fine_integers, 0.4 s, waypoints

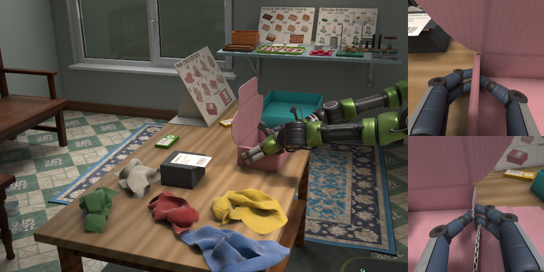R 523 -143 825, 90 -16 -40, -17 -98 -1, 0, tips 0 -9 144, 12 5 145, -12 4 144. L 596 56 818, 82 -13 -56, -21 -97 -9, 3, tips 0 12 141, 12 -10 144, -12 -8 143. Base. Camera 409 1473 1466, 21 -91 -37, -98 -22 -2
52300,-14322,82524,25450,-2269,16697,0,0,-907,14449,1151,486,14549,-1152,414,14448,59587,5577,81836,27299,-3557,14629,322,0,1160,14146,1152,-958,14360,-1152,-786,14265,0,0,0

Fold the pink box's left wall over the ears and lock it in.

52987,-13614,82273,25487,-1907,16871,0,0,2077,12472,1151,-1981,13205,-1151,-1604,13300,59460,6526,81218,26748,-2773,15185,0,0,-938,12924,1151,849,13502,-1152,802,13597,-3,-3,-3
